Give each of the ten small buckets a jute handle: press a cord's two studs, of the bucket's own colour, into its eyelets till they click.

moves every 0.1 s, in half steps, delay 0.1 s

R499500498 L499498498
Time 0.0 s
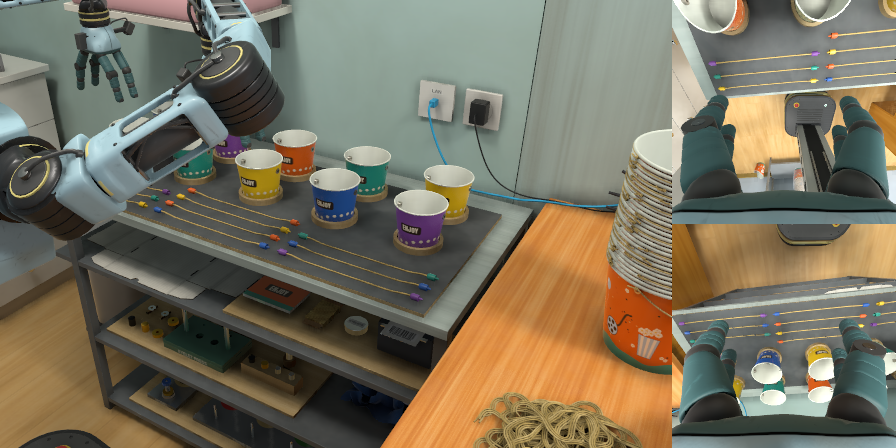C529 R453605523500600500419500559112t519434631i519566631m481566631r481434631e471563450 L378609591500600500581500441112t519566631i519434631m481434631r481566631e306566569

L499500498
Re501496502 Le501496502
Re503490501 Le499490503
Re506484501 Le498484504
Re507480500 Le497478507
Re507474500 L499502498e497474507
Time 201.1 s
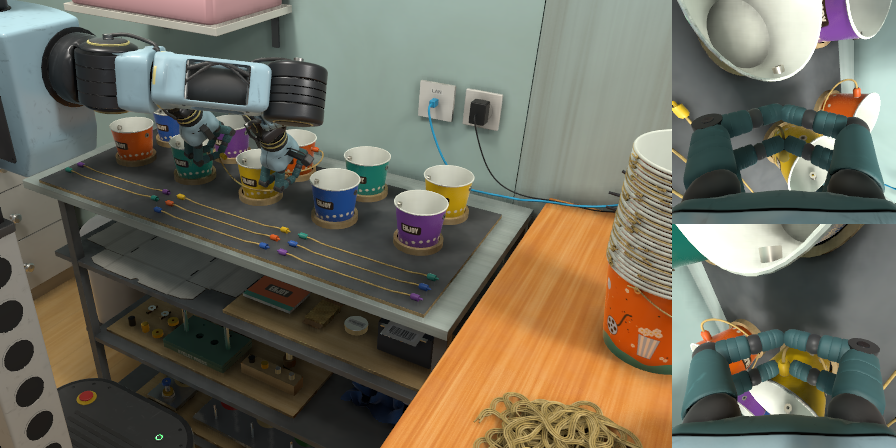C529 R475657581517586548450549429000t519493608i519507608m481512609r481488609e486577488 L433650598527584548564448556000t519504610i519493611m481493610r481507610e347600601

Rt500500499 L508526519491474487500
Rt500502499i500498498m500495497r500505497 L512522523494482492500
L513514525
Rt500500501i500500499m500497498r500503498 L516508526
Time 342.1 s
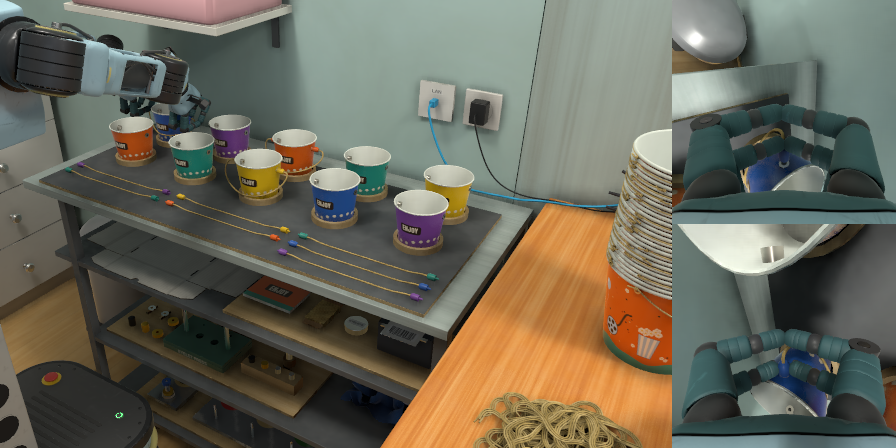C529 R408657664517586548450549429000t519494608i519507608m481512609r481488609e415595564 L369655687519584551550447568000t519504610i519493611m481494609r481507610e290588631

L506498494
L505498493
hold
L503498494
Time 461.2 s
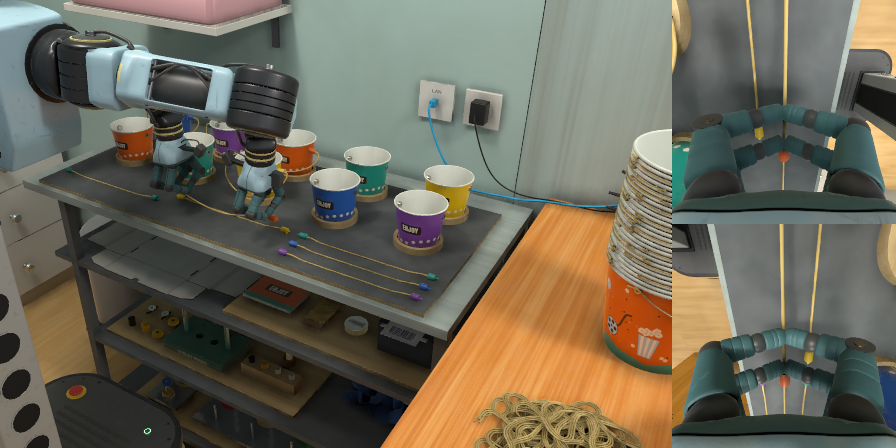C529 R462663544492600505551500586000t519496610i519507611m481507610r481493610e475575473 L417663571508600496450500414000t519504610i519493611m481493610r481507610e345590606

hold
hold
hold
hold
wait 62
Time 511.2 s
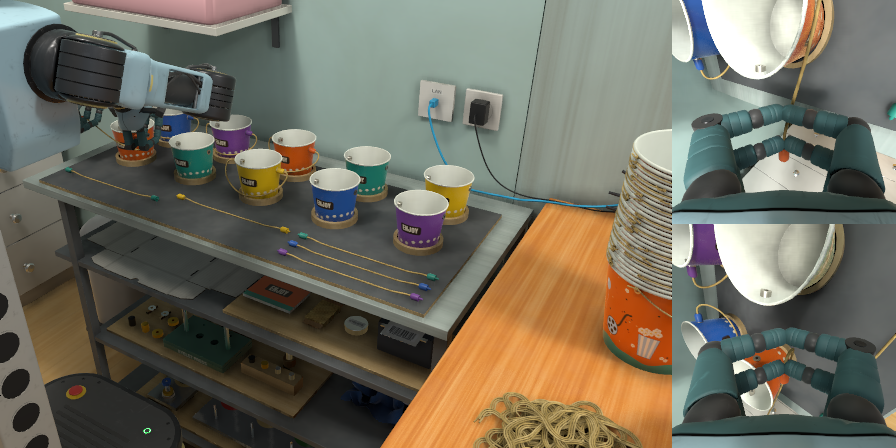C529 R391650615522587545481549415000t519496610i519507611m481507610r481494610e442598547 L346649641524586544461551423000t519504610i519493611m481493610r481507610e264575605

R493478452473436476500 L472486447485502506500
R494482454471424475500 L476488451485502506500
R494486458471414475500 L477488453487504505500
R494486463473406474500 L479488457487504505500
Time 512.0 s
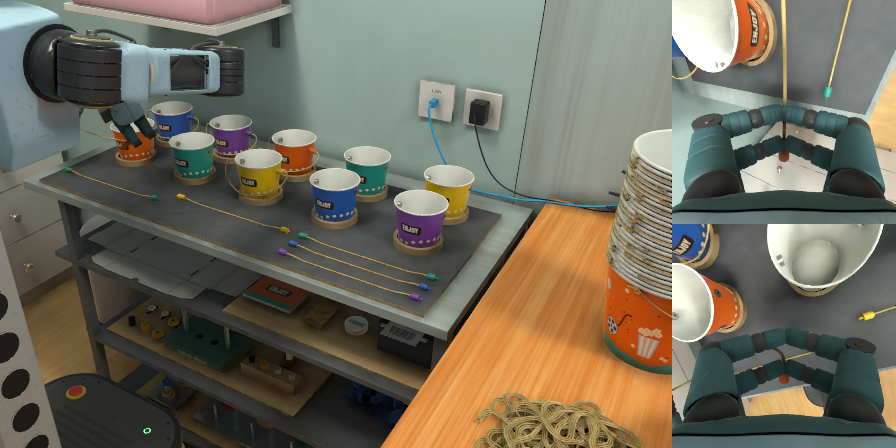C529 R388645602511593534573515433000t519496610i519507611m481507610r481494610e449585547 L339646626520594529456535417000t519504610i519493611m481493610r481507610e255574597

R496504484479398477500 L497502481485504506500
R494510485480396479500 L500510482485504506500
R493516483480394479500 L501514484485502506500
R493522483481394481500 L503520485485502506500
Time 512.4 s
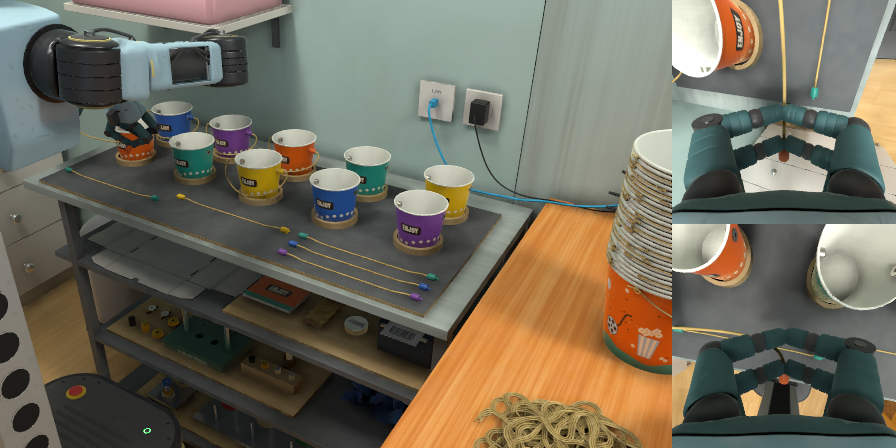C529 R387646600506596528598499482000t519496610i519507611m481507610r481494610e450581547 L338647624518596521453527416000t519504610i519493611m481493610r481507610e256574598

R494528480482394483500 L504524486484502504500
R494532480485398488500 L504528486482502505500
R495534482485402490500 L505532488483504507500
R498536483487412493500 L504536491483502507500
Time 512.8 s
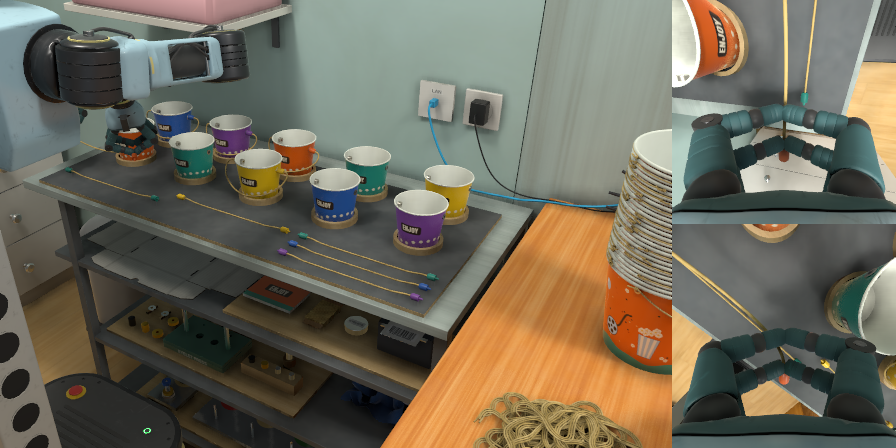C529 R386650597501598521595492531000t519496610i519507611m481507610r481494610e449580548 L339651622516598513452519414000t519504610i519493611m481493610r481507610e258574600

R500542487486420496500 L506540494484502508500e532502531
R506550494486426499500 L509552504484502508500e545504537
R511558503485432501500 L515562515484502508500e555506543
R516564509486440503500 L517566520484502508500e559512543
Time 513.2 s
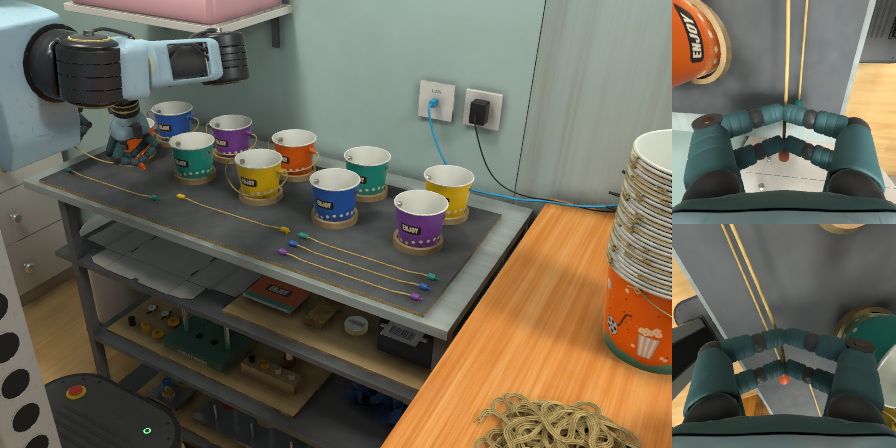C529 R386659596496599511568495573000t519496610i519507611m481507610r481494610e449582548 L340659622511599502450508414000t519504610i519493611m481493610r481507610e265575606

R515564512488452504500 L517560520486502507500e556514538
R514558509492468502500 L514542513e541512526
R507550505 L510522506495500503500e526508515
R503542501 L504508500e513504507
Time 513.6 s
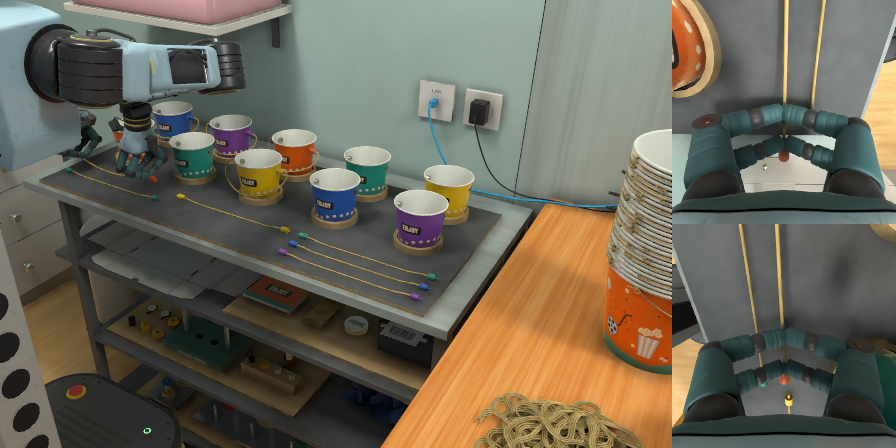C529 R388668598492600504551501586000t519496610i519507611m481507610r481494610e447587548 L342667625507600496449500414000t519504610i519493611m481493610r481507610e272577611

R501536497 L503500496e506502503
R501526497 L503498496e504498503
R501518497
Rt500502497i500495495m500497497r500503497
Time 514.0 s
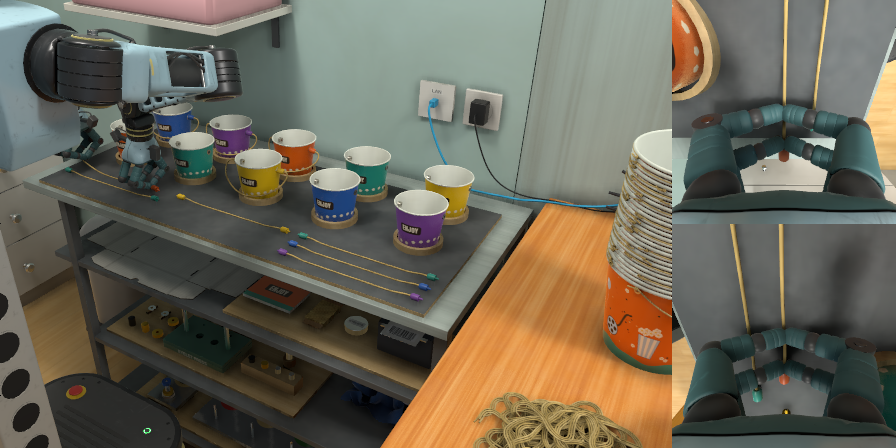C529 R388673598492600504551500586000t519496610i519507611m481507610r481494610e445589548 L342668624507600495449500414000t519504610i519493611m481493610r481507610e273577611

Rt500497498i500500497m500501499r500499499
Rt500494499i500503498m500503500r500496500
R501500497i500504499m500503500
Rm500503500r500497500
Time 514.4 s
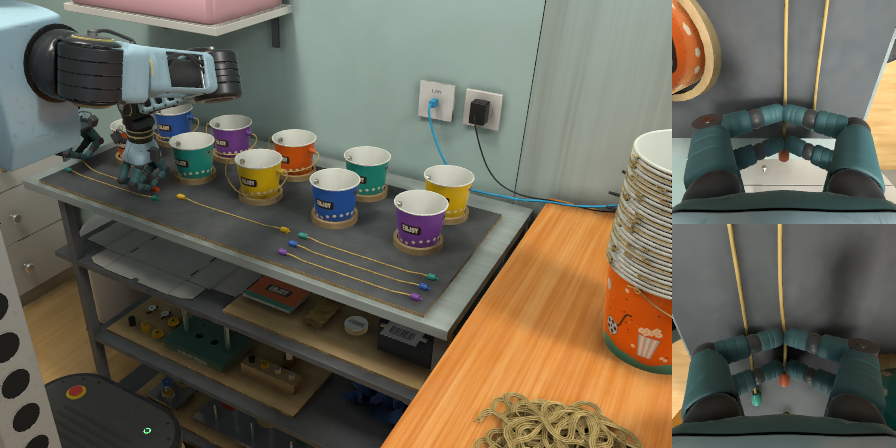C529 R388674598492600504551500586002t519491609i519509609m481509609r481491609e445590548 L343668624507600495449500414000t519504610i519493611m481493610r481507610e273577612

hold
Rm500501500r500499500
Rt500496500i500504500m500504500r500496500
Rm500505500
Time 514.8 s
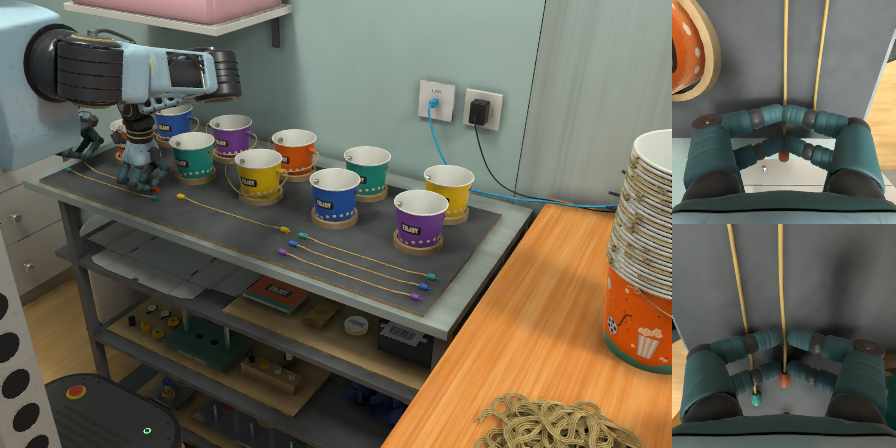C529 R388674598492600504551500586006t519489609i519511609m481511609r481489609e445590548 L342668624507600495449500414000t519504610i519493611m481493610r481507610e273577612

Rm500503500r500497500
Ri500501500
Rt500498500i500502500m500502500r500498500
hold
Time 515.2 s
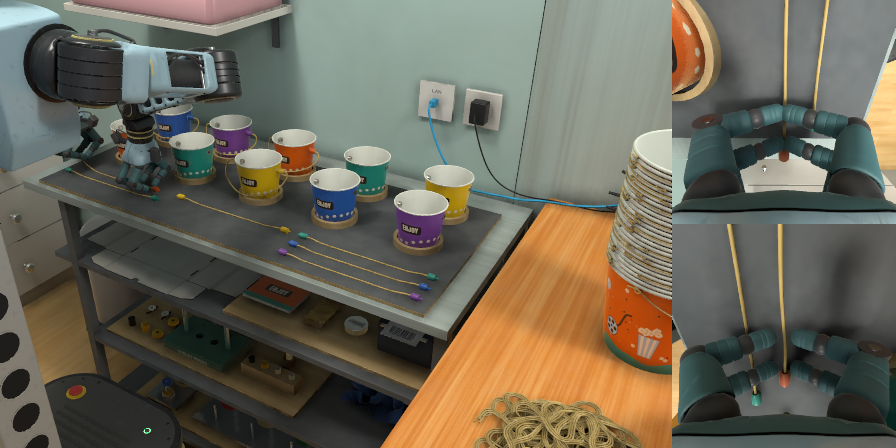C529 R388674598492600504551500586012t519486609i519514609m481514609r481486609e445590548 L342668624507600495449500414000t519504610i519493611m481493610r481507610e273577612

hold
R501492497
R501486497
R501476497
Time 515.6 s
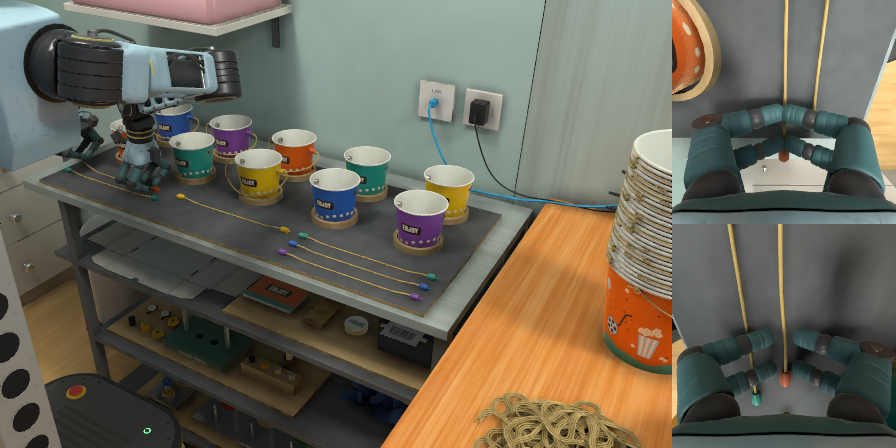C529 R388673598492600504551500586015t519484609i519516609m481516609r481485609e445589548 L342668624507600495449500414000t519504610i519493611m481493610r481507610e273577612

R499470498
R499470498
R501474497
R501482497
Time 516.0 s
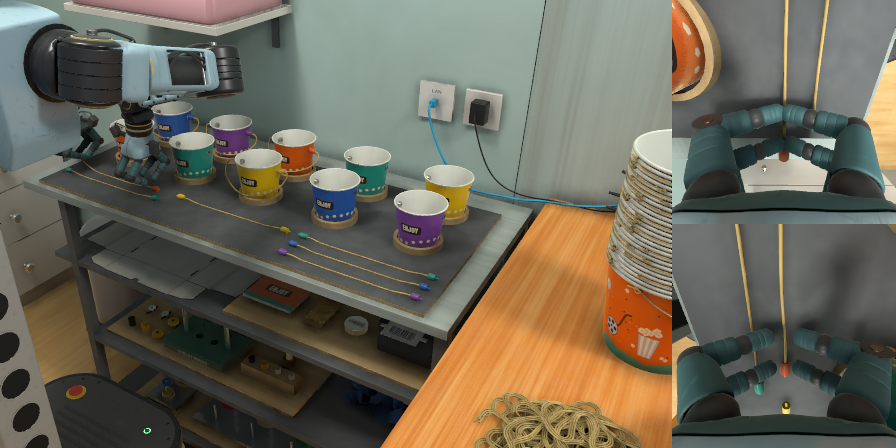C529 R388669598492600504551500586015t519484609i519516609m481516609r481485609e446587548 L342668624507600495449500414000t519504610i519493611m481493610r481507610e273577612

hold
hold
hold
hold
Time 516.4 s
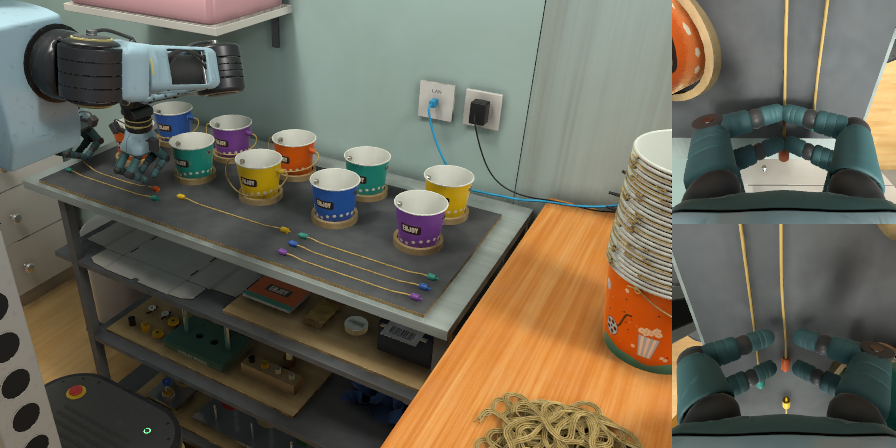C529 R388668598492600504551500586015t519484609i519516609m481516609r481485609e447586548 L342668624507600495449500414000t519504610i519493611m481493610r481507610e273577612

hold
hold
hold
hold
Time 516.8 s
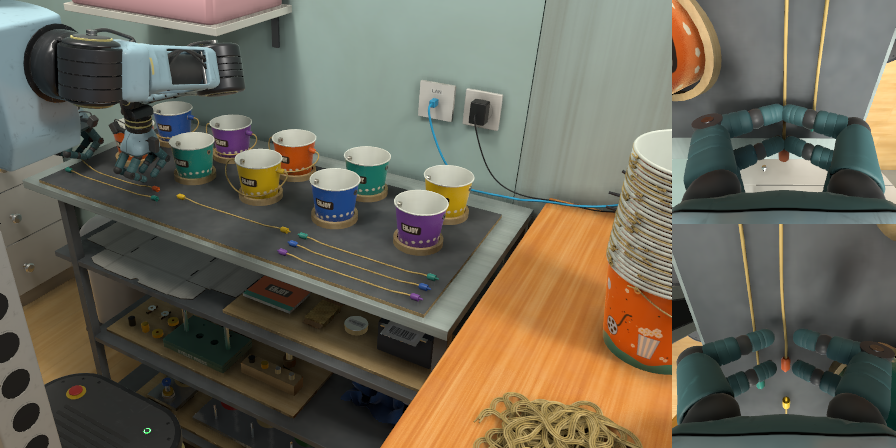C529 R388668598492600504551500586015t519484609i519516609m481516609r481485609e447586548 L342668624507600495449500414000t519504610i519493611m481493610r481507610e273577612

hold
hold
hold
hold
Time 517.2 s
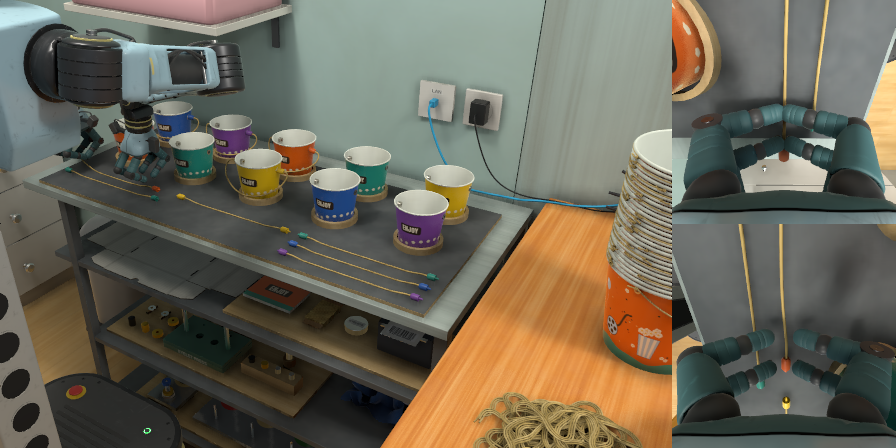C529 R388668598492600504551500586015t519484609i519516609m481516609r481485609e447586548 L342668624507600495449500414000t519504610i519493611m481493610r481507610e273577612

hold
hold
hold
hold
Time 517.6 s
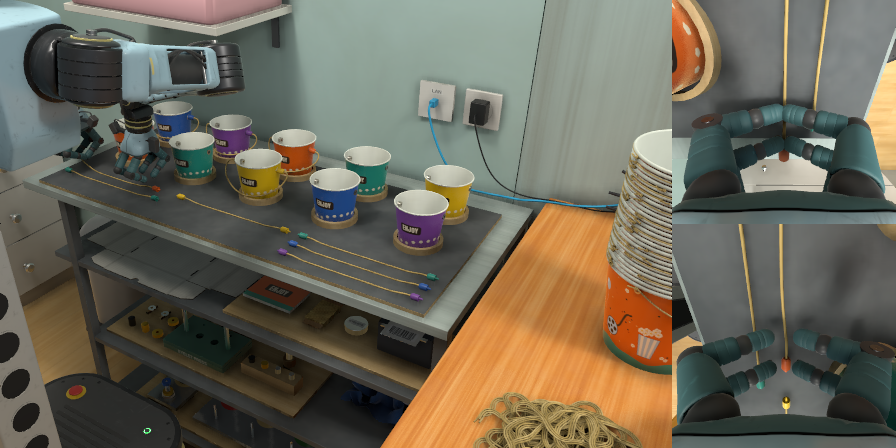C529 R388668598492600504551500586015t519484609i519516609m481516609r481485609e447586548 L342668624507600495449500414000t519504610i519493611m481493610r481507610e273577612

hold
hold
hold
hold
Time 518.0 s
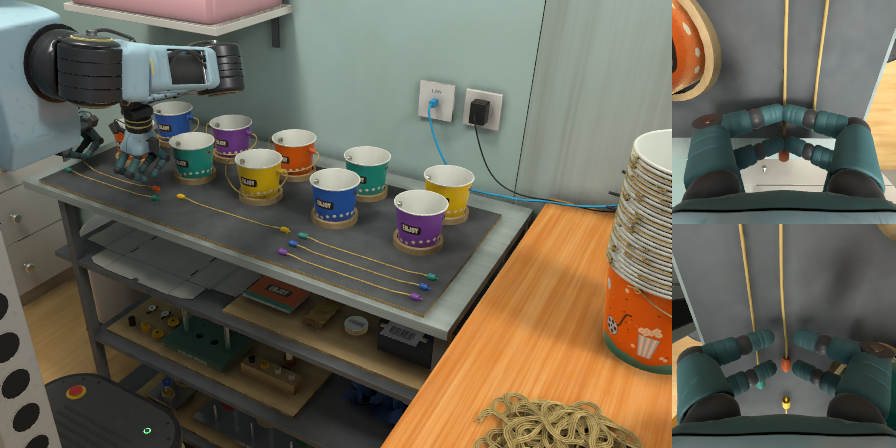C529 R388668598492600504551500586015t519484609i519516609m481516609r481485609e447586548 L342668624507600495449500414000t519504610i519493611m481493610r481507610e273577612

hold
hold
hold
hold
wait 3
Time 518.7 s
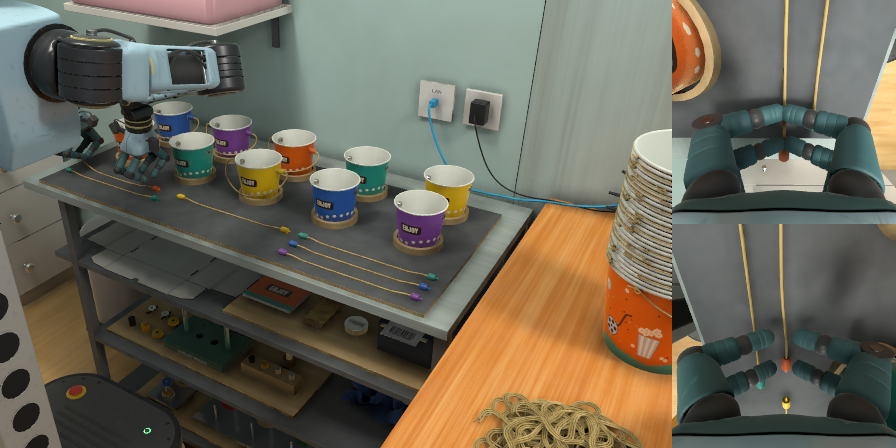C529 R388668598492600504551500586015t519484609i519516609m481516609r481485609e447586548 L342668624507600495449500414000t519504610i519493611m481493610r481507610e273577612

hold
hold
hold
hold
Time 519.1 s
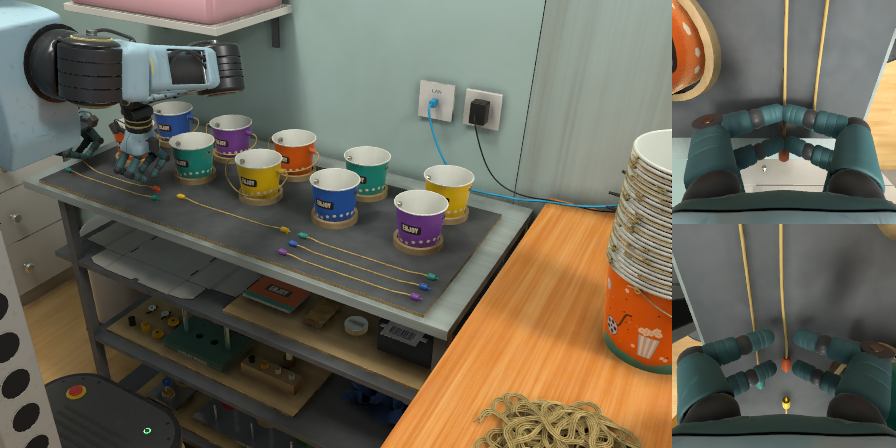C529 R388668598492600504551500586015t519484609i519516609m481516609r481485609e447586548 L342668624507600495449500414000t519504610i519493611m481493610r481507610e273577612

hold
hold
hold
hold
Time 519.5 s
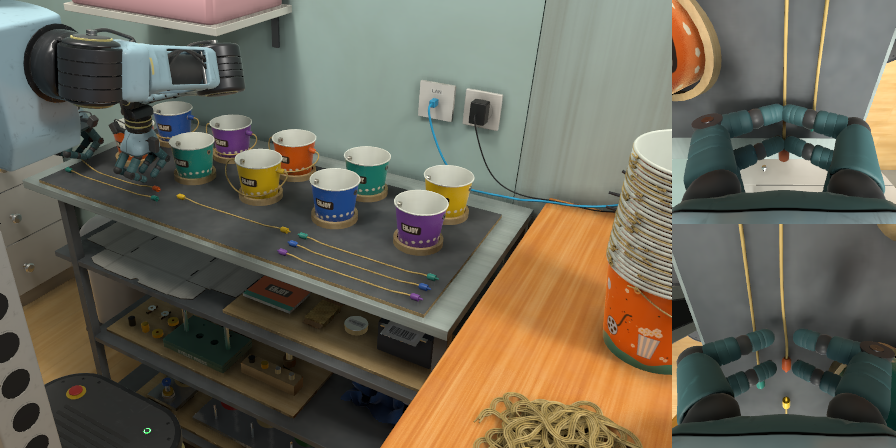C529 R388668598492600504551500586015t519484609i519516609m481516609r481485609e447586548 L342668624507600495449500414000t519504610i519493611m481493610r481507610e273577612

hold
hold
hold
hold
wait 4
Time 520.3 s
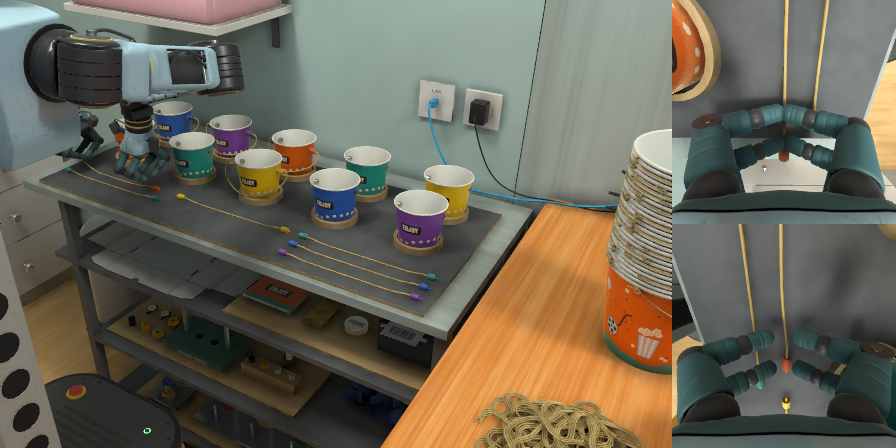C529 R388668598492600504551500586015t519484609i519516609m481516609r481485609e447586548 L342668624507600495449500414000t519504610i519493611m481493610r481507610e273577612

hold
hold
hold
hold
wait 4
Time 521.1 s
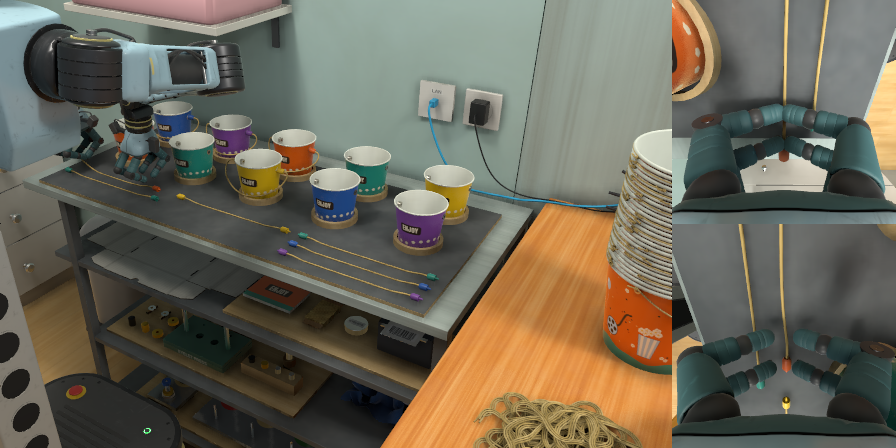C529 R388668598492600504551500586015t519484609i519516609m481516609r481485609e447586548 L342668624507600495449500414000t519504610i519493611m481493610r481507610e273577612

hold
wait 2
R502508499
R503516501500502500500
R504524500500504500500
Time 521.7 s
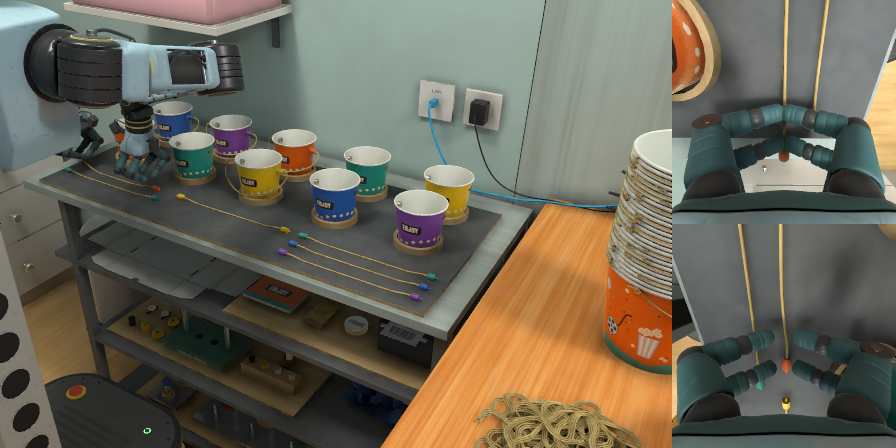C529 R388668598492600504551500586015t519484609i519516609m481516609r481485609e447587548 L342668624507600495449500414000t519504610i519493611m481493610r481507610e273577612

R504530500
R504528500502504499500
R504526500502504499500
hold
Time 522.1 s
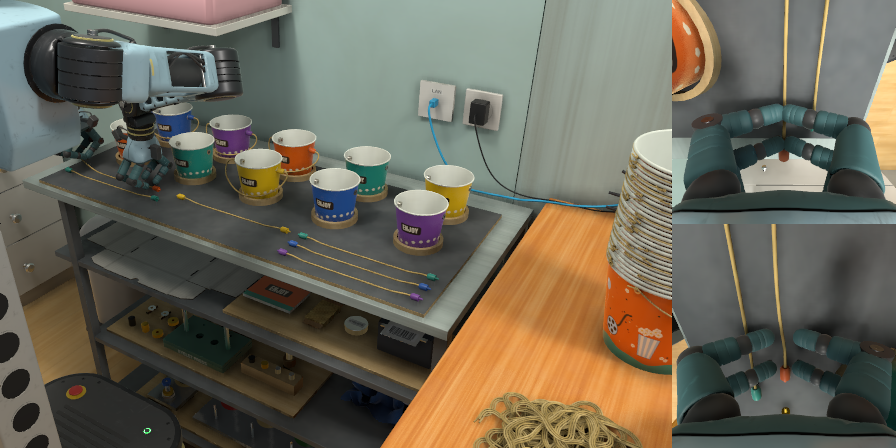C529 R389673598493600504553500585015t519484609i519516609m481516609r481485609e445589548 L342668624507600495449500414000t519504610i519493611m481493610r481507610e273577612

hold
hold
Rt500505499i500495499m500495500r500505500
hold
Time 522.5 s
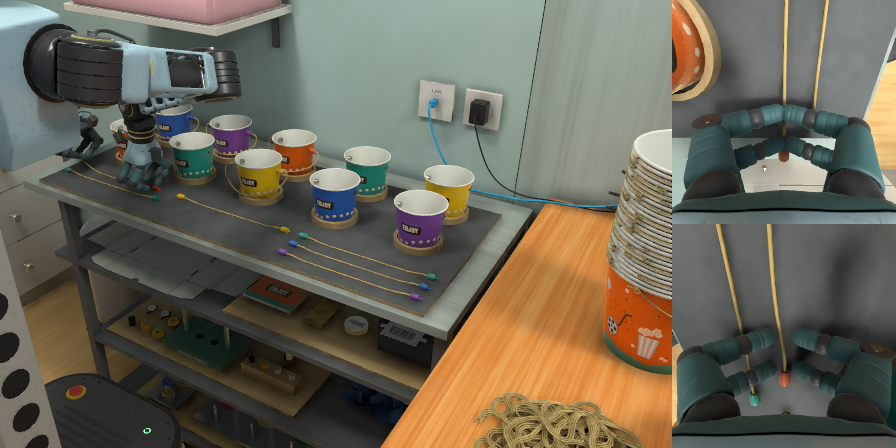C529 R389674598493600505554500584013t519485609i519515609m481515609r481485609e445590548 L342668624507600495449500414000t519504610i519493611m481493610r481507610e273577612

Rt500505500i500495500
Rt500505500i500495500m500495500r500505500
Rt500505500i500495500
Rt500505500i500495500m500496500r500504500
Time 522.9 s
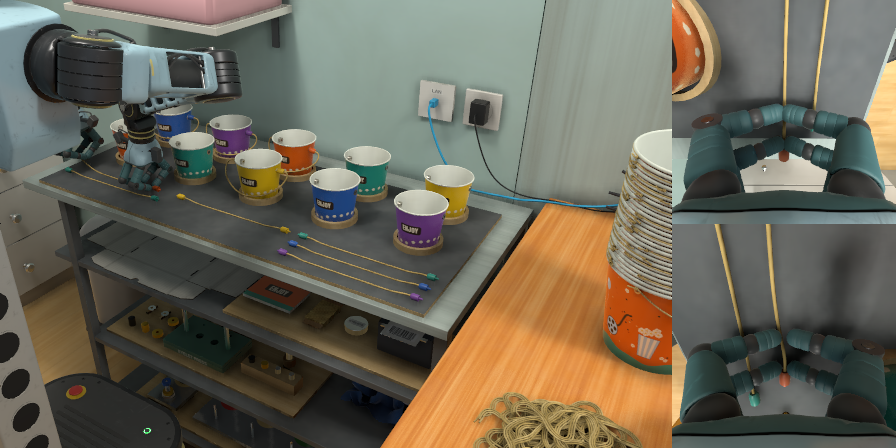C529 R389674598493600505554500584002t519491609i519509609m481510609r481490608e445590548 L342668624507600495449500414000t519504610i519493611m481493610r481507610e273577612

Rt500505500i500495500m500496500r500504500
Rt500505500i500495500m500500501r500500501
Rt500505499i500494499m500501500
Rt500505499r500499500
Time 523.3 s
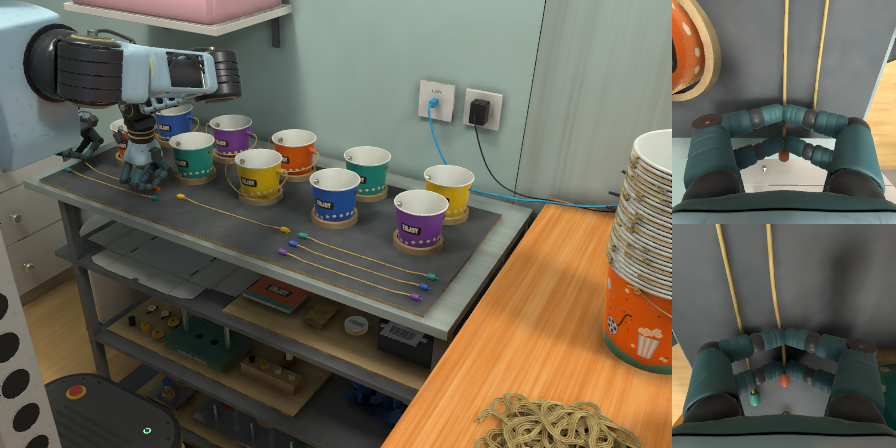C529 R389674598493600505553500585000t519495610i519507611m481508609r481492609e445590548 L342668624507600495449500414000t519504610i519493611m481493610r481507610e273577612

Rt500502498i500497497m500498499r500502499
Rt500504496i500494494m500495497r500505497
hold
hold
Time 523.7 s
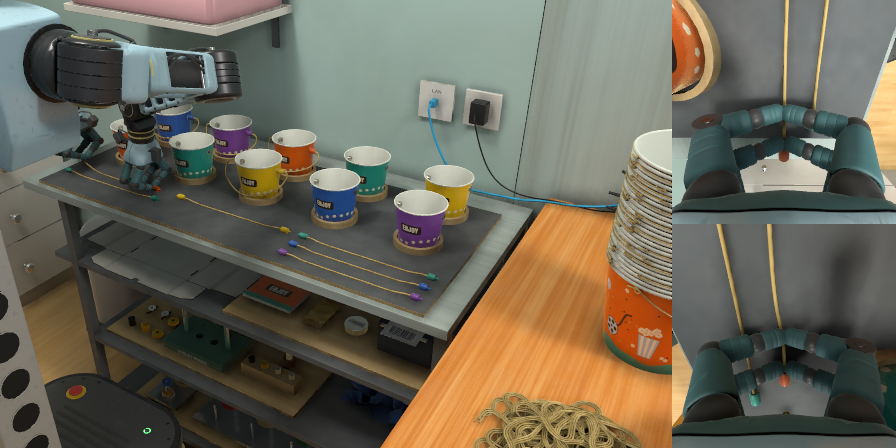C529 R389674598493600505553500585000t519495610i519507610m481508609r481493609e445590548 L342668624507600495449500414000t519504610i519493611m481493610r481507610e273577612

Ri500494496m500496498
R499494498
R497488495t500503498r500503498
R496478493i500495497m500497499
R494468489r500502499
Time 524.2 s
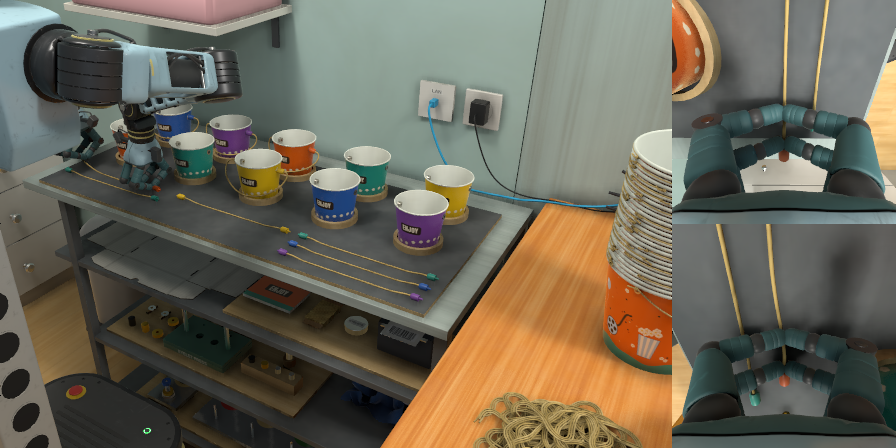C529 R389673598493600505554500584000t519495610i519507610m481508609r481493609e446589548 L343668624507600495449500414000t519504610i519493611m481493610r481507610e273577612

R490458485500498500500r500503499
R488452481500496500500i500494496m500497498r500503498
R486452482498494501500t500504497m500496497r500504497
R489458483498494501500
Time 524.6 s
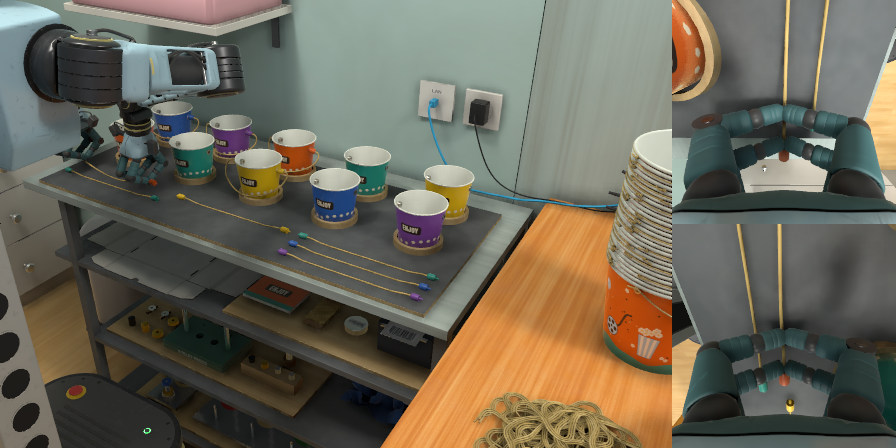C529 R387667596493600505553499585000t519495610i519507610m481508609r481493609e447586548 L342668624507600495449500414000t519504610i519493611m481493610r481507610e273577612

R493472488
R496484493500498500500
hold
hold
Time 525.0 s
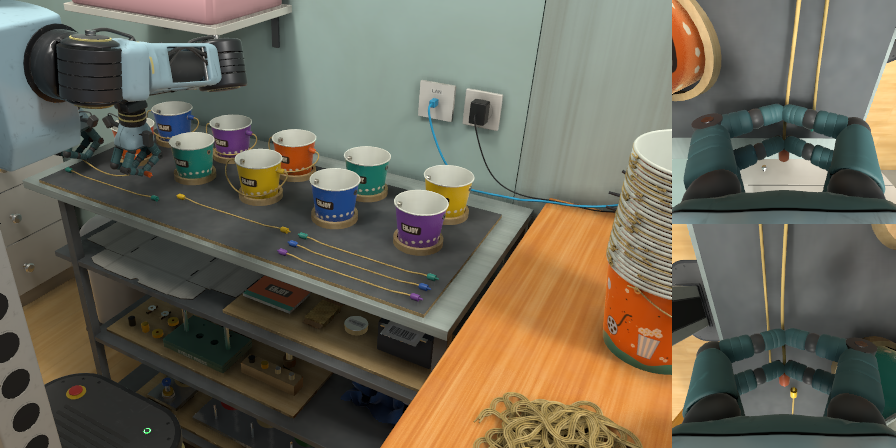C529 R386663595493600504551500586000t519495610i519507610m481507609r481493609e448584548 L342668624507600495449500414000t519504610i519493611m481493610r481507610e273577612

hold
hold
hold
hold
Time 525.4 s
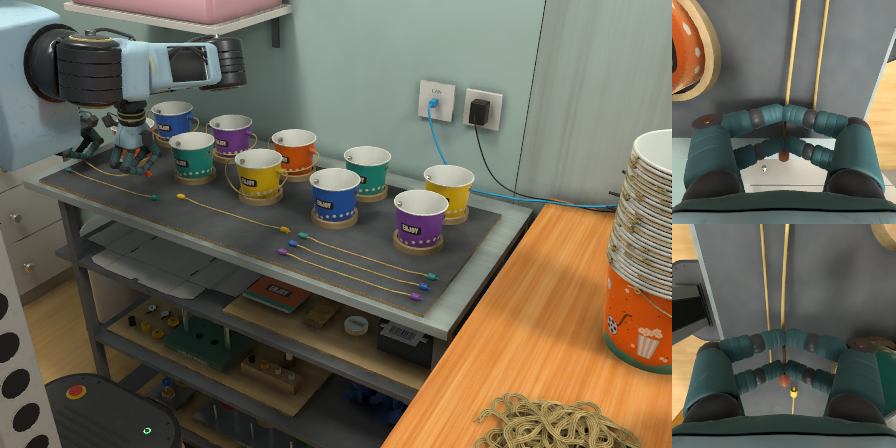C529 R386663595493600504551500586000t519495610i519507610m481507609r481493609e448584548 L342668624507600495449500414000t519504610i519493611m481493610r481507610e273577612

hold
hold
hold
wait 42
R500490496504510500500 L497482490505500497500
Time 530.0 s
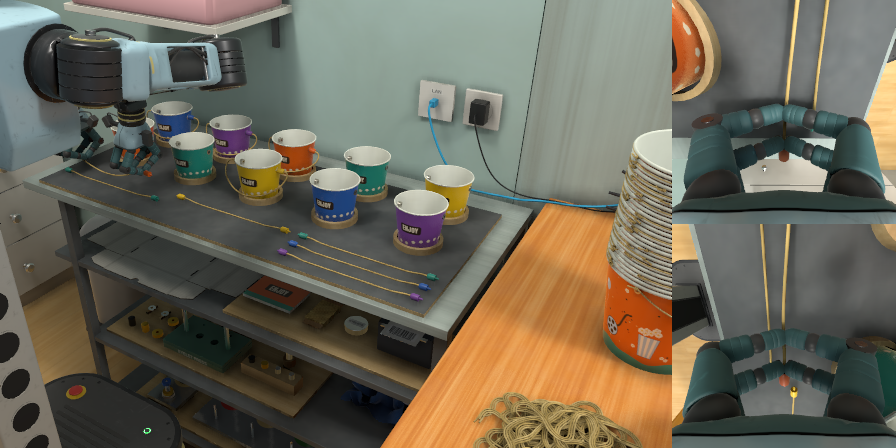C529 R386663595493600504551500586000t519495610i519507610m481507609r481493609e448584548 L342668624507600495449500414000t519504610i519493611m481493610r481507610e273577612

R498480496506522499500 L492464484509500495500
R498466496511536499500 L485444476512498493500
R498460496513548500500 L481434474516498492500
R500458500515558499500 L484436479516498492500
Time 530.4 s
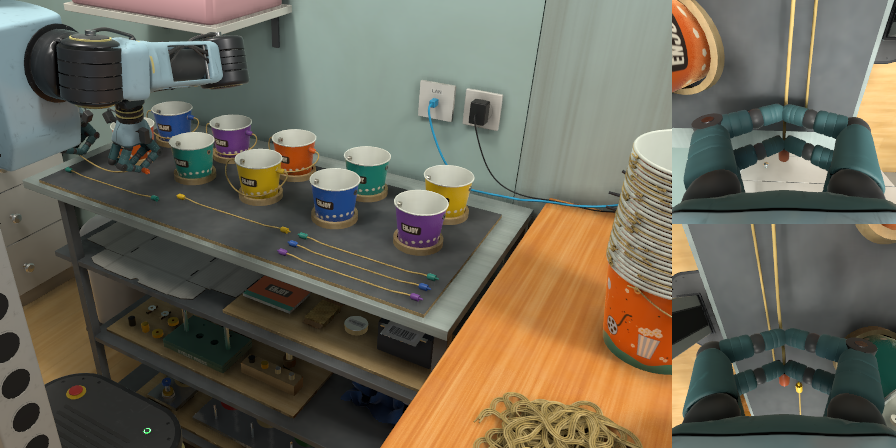C529 R386659595494599510563496577000t519495610i519507610m481507609r481493609e449582548 L341661622510599501450506414000t519504610i519493611m481493610r481507610e266575607

R502460504516566501500 L490444485516498492500
R503460510515576503500 L494452497517498493500
R505462513514584506500 L496458500517498493500
R506462515514594509500 L496462505517498493500
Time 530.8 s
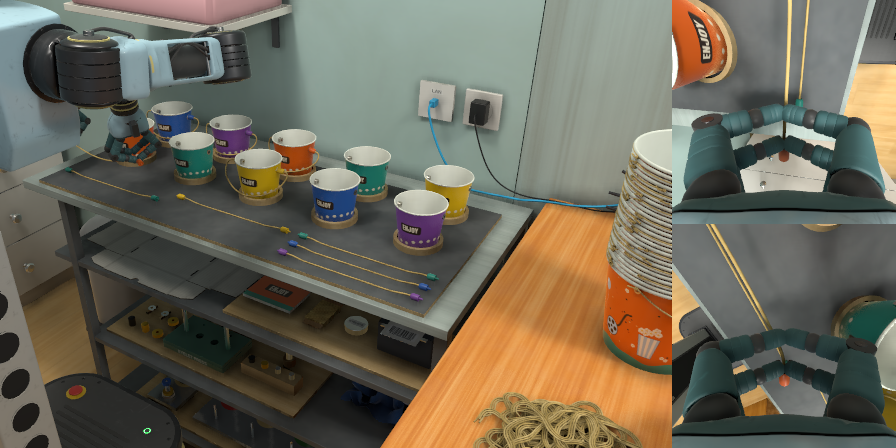C529 R386652596499598519588492547000t519495610i519507610m481507609r481493609e450580547 L339653621515598510451516414000t519504610i519493611m481493610r481507610e260574602

R506464515515602512500 L497466506517498493500
R507466512516608514500 L496470509515498494500
R507468512518612517500 L497474511516498496500
R507474512519612519500 L498478513516496496500
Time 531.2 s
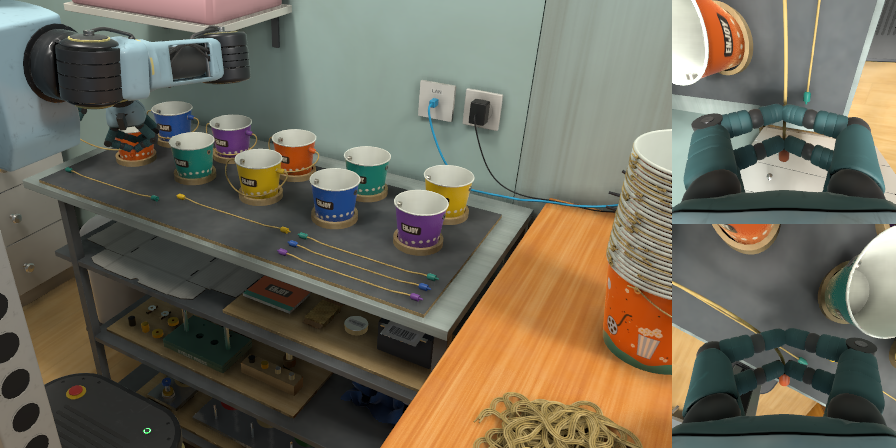C529 R387647599505596526600497492000t519495610i519507610m481507609r481493609e450581547 L339648623518597519453525416000t519504610i519493611m481493610r481507610e257573599

R507480512521610523500 L500484513516496496500
R505490513521608523500e492520502 L501490515515496494500
R505496513524608524500e488522504 L504496516515498494500
R504502516525608525500 L507502521515498494500
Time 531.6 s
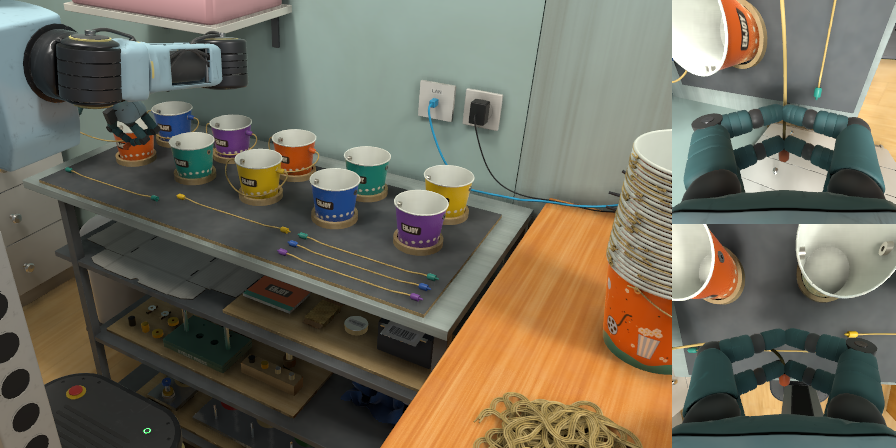C529 R388645601511594532577512438000t519495610i519507610m481507609r481493609e449584547 L339646626520594527455533417000t519504610i519493611m481493610r481507610e255573597

R504504520527610526500 L510504524515496494500
R505506527530610527500 L514506531515496494500
R507508530530606527500 L517506536513496495500
R507512535531598524500 L522508541513496495500
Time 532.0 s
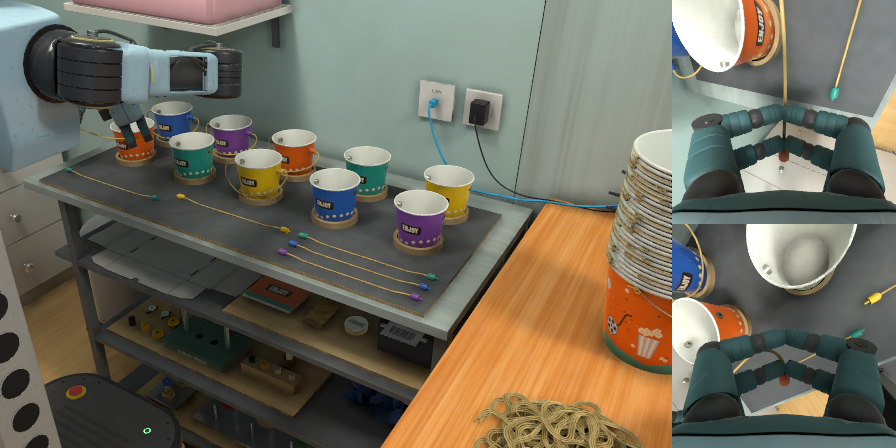C529 R389646606519591537527532409000t519495610i519507610m481507609r481493609e445589548 L341647631522591535458541419000t519504610i519493611m481493610r481507610e257574598

R506514537530588523500 L523510544513496495500
R508518541527576517500 L529512546516498496500
R510522544524564515500 L533514550516500496500
R514530552522552511500 L543516556518500495500e547500541
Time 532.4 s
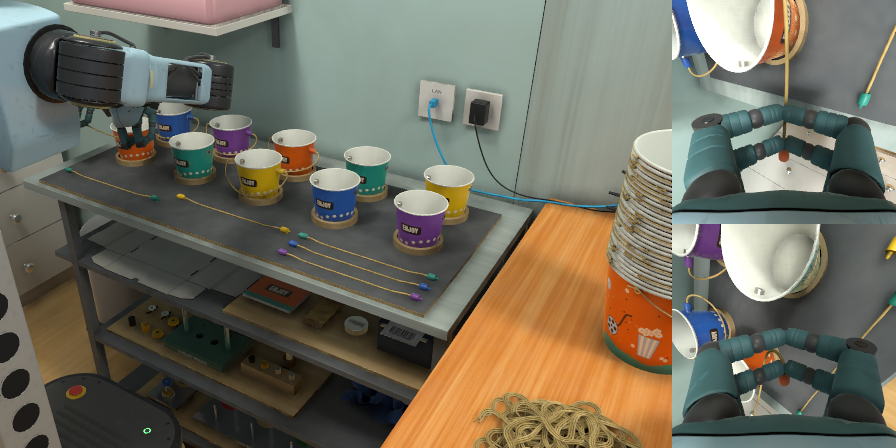C529 R390648613526588540482545413000t519495610i519507610m481507609r481493609e440595549 L345649638523588542460548422000t519504610i519493611m481493610r481507610e261575603

R518538556520542508500 L552520560517500493500
R521536557516530505500 L553520558515500494500
R521532552513520502500 L548518547
R520520546 L536514533506500499500
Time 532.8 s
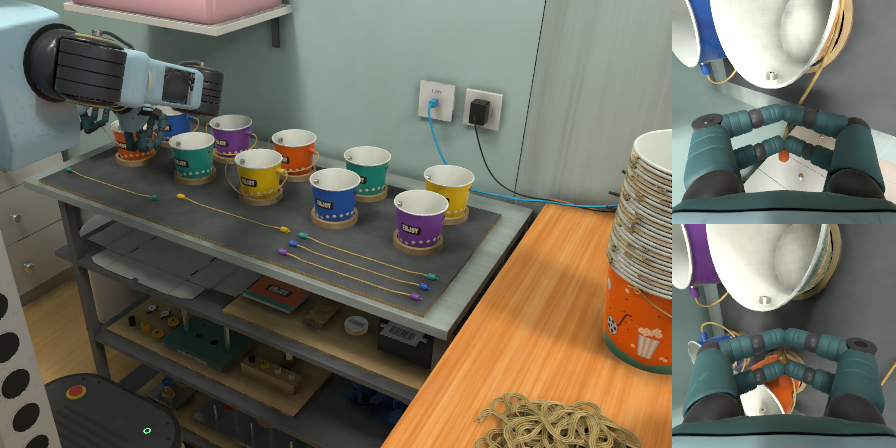C529 R393654622532585542463552423000t519495610i519507610m481507609r481493609e435598550 L352652648526584548462555426000t519504610i519493611m481493610r481507610e269575609

R516512539 L527508522
R514506531 L518506513
R509502522 L513504507
R507500512 L508502502
